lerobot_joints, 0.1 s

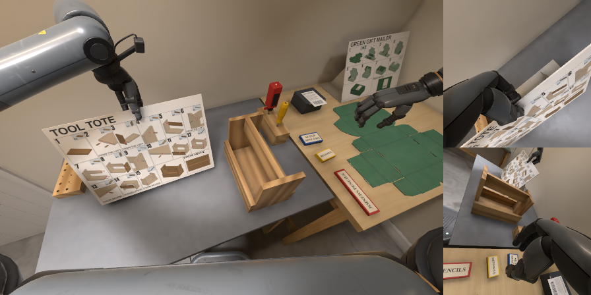R joints 75 101 -84 80 144 -78 -86, 485 -504 233, -1 -1 -100, 28 96 -1, 40, tips 17 19 123, 26 75 125, 6 75 125, -15 75 121. L joints 62 77 -47 119 90 -97 73, 505 221 284, -47 -15 -87, -83 -26 49, 0, tips 17 -39 123, 24 -53 124, 6 -53 124, -13 -52 120. Torso joints 754. Base. Head -3 53. Camera 124 -3 620, 60 -3 -80, -5 -100 0
{"right_j1.pos": 75.0, "right_j2.pos": 100.9, "right_j3.pos": -84.4, "right_j4.pos": 80.2, "right_j5.pos": 144.2, "right_j6.pos": -77.7, "right_j7.pos": -86.4, "right_grip.pos": 41, "right_thumb_x.pos": 16.8, "right_thumb_y.pos": 18.9, "right_thumb_z.pos": 123.4, "right_index_x.pos": 26.1, "right_index_y.pos": 75.2, "right_index_z.pos": 125.0, "right_middle_x.pos": 5.6, "right_middle_y.pos": 74.7, "right_middle_z.pos": 124.8, "right_ring_x.pos": -15.1, "right_ring_y.pos": 75.4, "right_ring_z.pos": 121.1, "left_j1.pos": 62.0, "left_j2.pos": 77.1, "left_j3.pos": -46.6, "left_j4.pos": 119.2, "left_j5.pos": 89.7, "left_j6.pos": -96.6, "left_j7.pos": 72.5, "left_grip.pos": 0, "left_thumb_x.pos": 16.8, "left_thumb_y.pos": -39.5, "left_thumb_z.pos": 123.1, "left_index_x.pos": 24.0, "left_index_y.pos": -53.2, "left_index_z.pos": 124.2, "left_middle_x.pos": 5.6, "left_middle_y.pos": -53.0, "left_middle_z.pos": 123.7, "left_ring_x.pos": -13.0, "left_ring_y.pos": -51.9, "left_ring_z.pos": 120.4, "t1.pos": 753.6, "forward.pos": 0.0, "left.pos": 0.0, "turn_left.pos": 0.0, "pan.pos": -2.8, "tilt.pos": 53.4}

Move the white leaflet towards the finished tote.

{"right_j1.pos": 75.0, "right_j2.pos": 100.9, "right_j3.pos": -84.4, "right_j4.pos": 80.2, "right_j5.pos": 144.2, "right_j6.pos": -77.7, "right_j7.pos": -86.4, "right_grip.pos": 42, "right_thumb_x.pos": 16.9, "right_thumb_y.pos": 18.3, "right_thumb_z.pos": 123.9, "right_index_x.pos": 25.9, "right_index_y.pos": 75.1, "right_index_z.pos": 125.1, "right_middle_x.pos": 5.6, "right_middle_y.pos": 74.6, "right_middle_z.pos": 124.9, "right_ring_x.pos": -14.9, "right_ring_y.pos": 75.8, "right_ring_z.pos": 120.6, "left_j1.pos": 60.5, "left_j2.pos": 78.6, "left_j3.pos": -45.6, "left_j4.pos": 124.6, "left_j5.pos": 91.1, "left_j6.pos": -96.0, "left_j7.pos": 76.0, "left_grip.pos": 0, "left_thumb_x.pos": 20.8, "left_thumb_y.pos": -69.8, "left_thumb_z.pos": 107.8, "left_index_x.pos": 23.1, "left_index_y.pos": -35.6, "left_index_z.pos": 115.6, "left_middle_x.pos": 5.6, "left_middle_y.pos": -45.6, "left_middle_z.pos": 119.4, "left_ring_x.pos": -13.2, "left_ring_y.pos": -47.8, "left_ring_z.pos": 118.5, "t1.pos": 753.7, "forward.pos": 0.0, "left.pos": 0.0, "turn_left.pos": 0.0, "pan.pos": -2.8, "tilt.pos": 53.4}
